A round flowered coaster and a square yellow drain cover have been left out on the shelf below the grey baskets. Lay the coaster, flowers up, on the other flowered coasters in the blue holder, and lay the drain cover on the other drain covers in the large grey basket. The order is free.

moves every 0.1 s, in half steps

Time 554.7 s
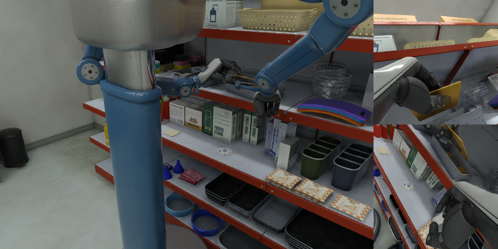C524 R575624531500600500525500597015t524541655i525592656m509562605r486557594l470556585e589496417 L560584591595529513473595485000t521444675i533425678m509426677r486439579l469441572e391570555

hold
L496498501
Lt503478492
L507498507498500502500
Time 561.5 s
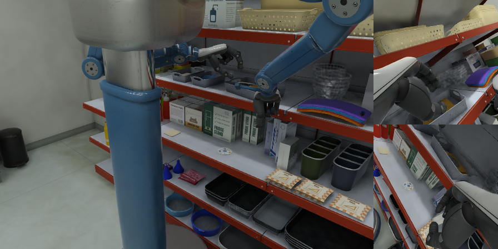C524 R574624531500600500525500597015t524541655i525592656m509562605r486557594l470556585e589496417 L553577584569572501430567477040t521464677i534403678m509403678r486443593l469444584e383574602

L451552508507490517500t500508500i500493500m500492500e461484474
L443566511507488521500t500510500i500490500m500490500e457482462
L441582512506486525500t500511500i500489500m500489500e461484458
L443592513504484528500t500511500i500489500m500489500e471488458
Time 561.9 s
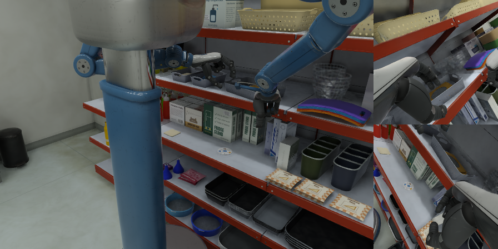C524 R574624531500600500525500597015t524541655i525592656m509562605r486557594l470556585e589496417 L543590586558581509423558473061t521474677i534392678m509392678r486443593l469444584e375570596

L451598512502484528500t500511500i500489500m500489500e483492458
L458602515501482528500t500511500i500489500m500489500e493496459
L466604514496482527500t500511500i500489500m500489500e505502459
L472608513494482527500e516506461
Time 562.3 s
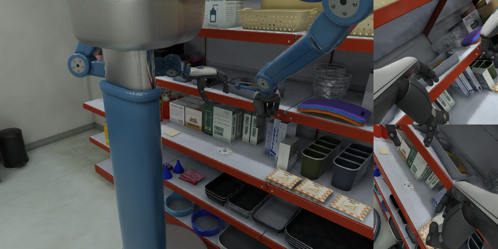C524 R574624531500600500525500597015t524541655i525592656m509562605r486557594l470556585e589496417 L533611589541590514417543463088t521488677i534378678m509378678r486443593l469444584e372569589

L478610514492482528500e526512463
L482608515490480526500e535516468
L488608516490480524500e542518471
L493610519490482524500e551520476
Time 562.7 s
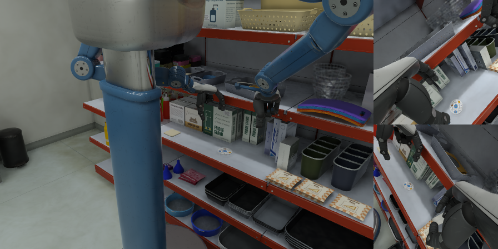C524 R574624531500600500525500597015t524541655i525592656m509562605r486557594l470556585e589496417 L529634592523597511417525450096t521492677i534375678m509374678r486443593l469444584e378572582

L502610522489482522500e558522481
L508608527489482520500e565526488
L518604534491484518500e572526494
L525600541490486516500e579526501
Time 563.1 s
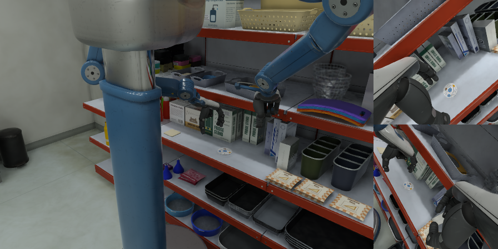C524 R574624531500600500525500597015t524541655i525592656m509562605r486557594l470556585e589496417 L530657597508600505422509439096t521492677i534375678m509374678r486443593l469444584e391576580

L531590542492488511500
L530576538493490509500
L523556529497492507500
L515536520499494504500
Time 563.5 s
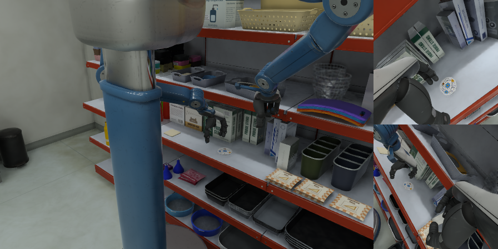C524 R575624531500600500525500597015t524541655i525592656m509562605r486557594l470556585e589496417 L536674605500600500426500433096t521492677i534375678m509374678r486443593l469444584e405580583

L506518509
hold
L496498499500500498500
hold
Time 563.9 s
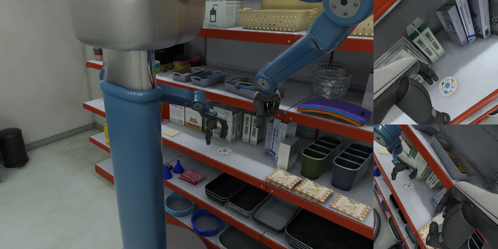C524 R574624531500600500525500597015t524541655i525592656m509562605r486557594l470556585e589496417 L537677606499600499427499432096t521492677i534375678m509374678r486443593l469444584e407581583

hold
L511512506
L524528512
L542544520
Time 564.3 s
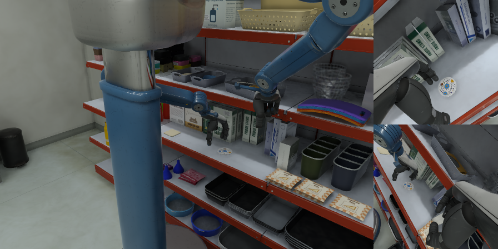C524 R574624531500600500525500597015t524541655i525592656m509562605r486557594l470556585e589496417 L539679607499600499427499432096t521492677i534375678m509374678r486443593l469444584e411582584

L550554522
L552558524e581506509
L546558523e576504506
L531548515
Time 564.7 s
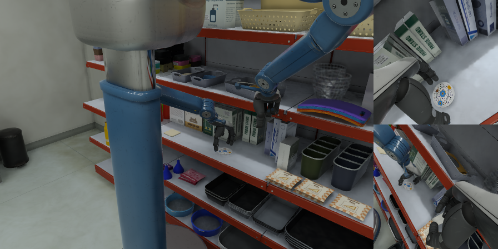C524 R575624531500600500525500597015t524541655i525592656m509562605r486557594l470556585e589496417 L550691612499600499427498432096t521492677i534375678m509374678r486443593l469444584e426583587

L518538509
L505528505
L500522502
L496514499
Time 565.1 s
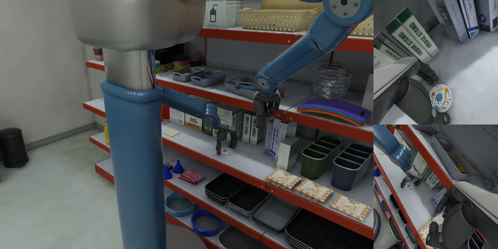C524 R574624531500600500525500597015t524541655i525592656m509562605r486557594l470556585e589496417 L553697613500600500427500432095t521492677i533376678m508376677r486443593l469444584e431583588

hold
Lt501501500i500499500
Lm501498502
Li500498500m501497502
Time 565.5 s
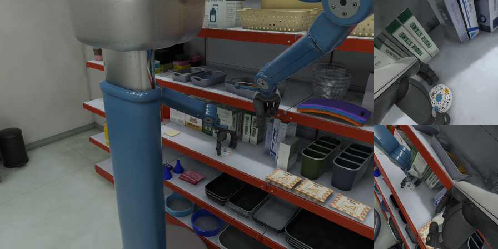C524 R574624531500600500525500597015t524541655i525592656m509562605r486557594l470556585e589496417 L553697613500600500427500432095t521493677i533376678m508376677r486443593l469444584e432583588

L491508497t501497500i500503500m501503501
L491500495t501493500i500507500m501506501
L491496493t501490500i500511500m501510501
L491498495t500489500i500511500m500512500
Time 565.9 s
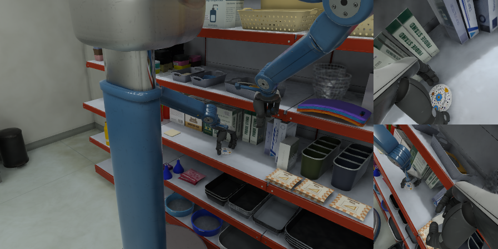C524 R575624531500600500525500597015t524541655i525592656m509562605r486557594l470556585e589496417 L553697613500600500427500432084t522487677i533382678m509381678r486443593l469444584e431583587

L493500497t500490500i500511500m500511500
L496502499t500490500i500511500m500511500
Lt500501500i501500500m500501500
Lt500497499i500500499m500501499r500500499l501500499
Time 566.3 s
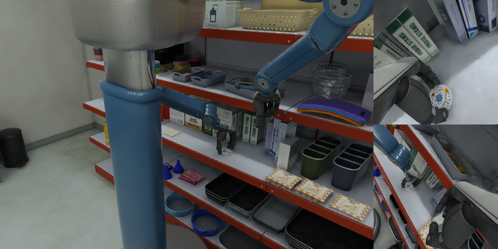C524 R574624531500600500525500597015t524541655i525592656m509562605r486557594l470556585e589496417 L552697612500600499427499432067t521480677i534392678m509391678r486443593l469444584e431583587

Lt500497499r500500496l501500497
L496504499t500494500i499504500m500504500l501499496
Lt500494500r500500496
Lr500499497l500499497
